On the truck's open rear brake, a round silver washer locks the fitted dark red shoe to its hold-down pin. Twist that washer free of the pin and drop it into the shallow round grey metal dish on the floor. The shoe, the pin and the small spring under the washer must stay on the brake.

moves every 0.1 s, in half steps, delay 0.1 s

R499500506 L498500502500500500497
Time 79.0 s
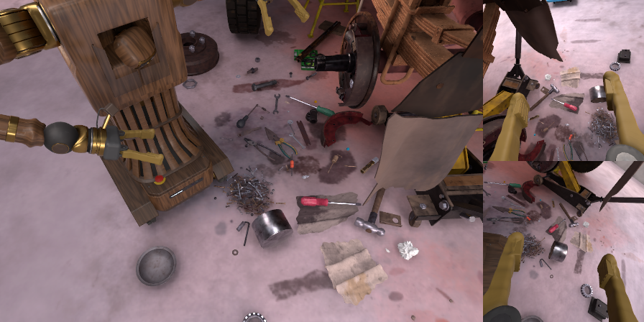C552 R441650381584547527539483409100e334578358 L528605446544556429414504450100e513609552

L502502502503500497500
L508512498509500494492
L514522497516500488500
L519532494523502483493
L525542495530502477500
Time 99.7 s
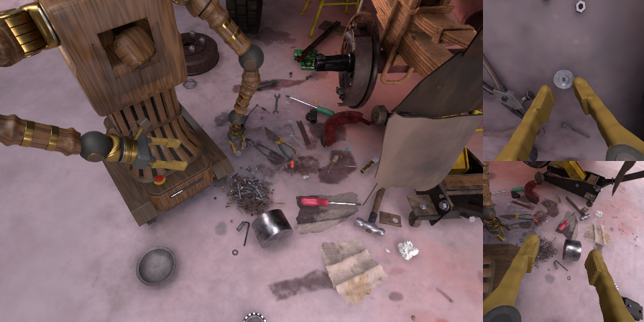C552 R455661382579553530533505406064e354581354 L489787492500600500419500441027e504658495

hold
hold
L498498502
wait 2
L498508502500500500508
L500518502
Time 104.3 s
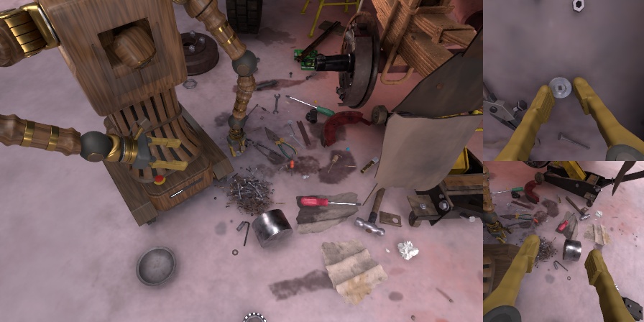C552 R455661382579553530533505406064e354581354 L489794491500600500419500441028e497664494

L498504502
L501504504
L503504505
hold
hold
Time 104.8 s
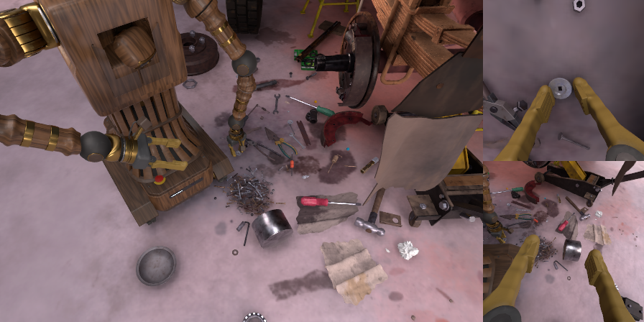C552 R455661382579553530533505406064e354581354 L489794491500600500419500441028e497664494

L501504504
hold
hold
hold
hold
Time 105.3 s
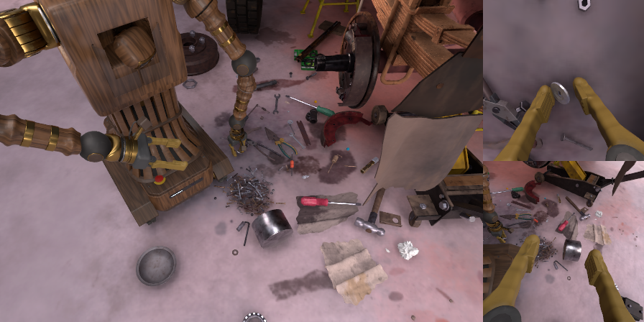C552 R455661382579553530533505406064e354581354 L490794491500600500419500441028e497664494

hold
L498500502500500500496
L499500504500500500492
L501500506
L501500506500500502494
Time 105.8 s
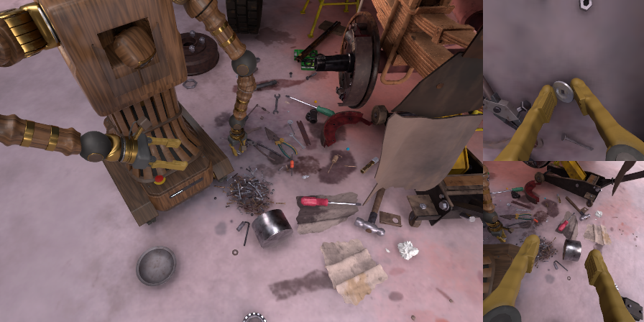C552 R455661382579553530533505406064e354581354 L490794492501600500419501441020e497664494

L504500507
L503500505498500502497
L504498507
L504496507
L503494505
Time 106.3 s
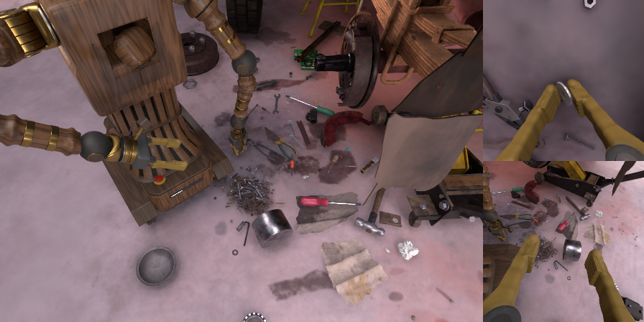C552 R455661382579553530533505406064e354581354 L491794492500600500419500441011e497664496

L503490505
L503486503
L503482505
L505482505
L504482507
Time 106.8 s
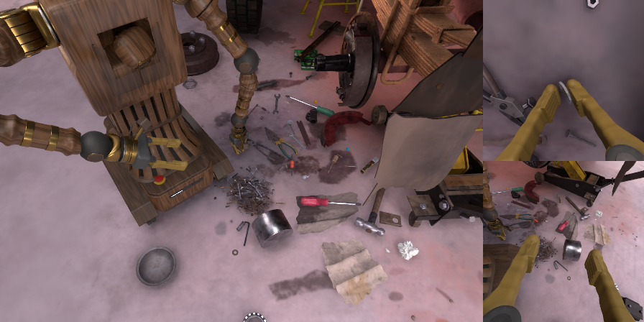C552 R455661382579553530533505406064e354581354 L492792493500600500419500441011e500662497

L503486505
L501490504
hold
hold
hold
